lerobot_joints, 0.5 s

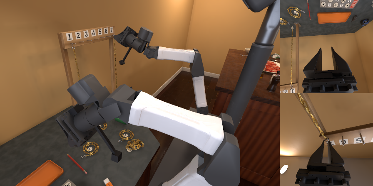R joints 20 19 70 -20 124 16, 624 -183 1316, 92 -26 30, 11 88 46, 13. L joints -11 -22 103 48 90 -3, 371 361 1111, 76 14 -63, -15 99 4, 32. Camera 30 572 1497, 42 -76 -50, -86 -50 4
{"right_j1.pos": 20.3, "right_j2.pos": 18.6, "right_j3.pos": 70.3, "right_j4.pos": -20.0, "right_j5.pos": 124.5, "right_j6.pos": 16.2, "right_grip.pos": 17, "left_j1.pos": -10.8, "left_j2.pos": -21.7, "left_j3.pos": 103.5, "left_j4.pos": 47.6, "left_j5.pos": 89.6, "left_j6.pos": -3.2, "left_grip.pos": 42}

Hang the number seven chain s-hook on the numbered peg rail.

{"right_j1.pos": 20.3, "right_j2.pos": 18.6, "right_j3.pos": 70.3, "right_j4.pos": -19.6, "right_j5.pos": 124.5, "right_j6.pos": 16.3, "right_grip.pos": 42, "left_j1.pos": -10.8, "left_j2.pos": -21.7, "left_j3.pos": 103.5, "left_j4.pos": 47.6, "left_j5.pos": 89.6, "left_j6.pos": -3.2, "left_grip.pos": 42}
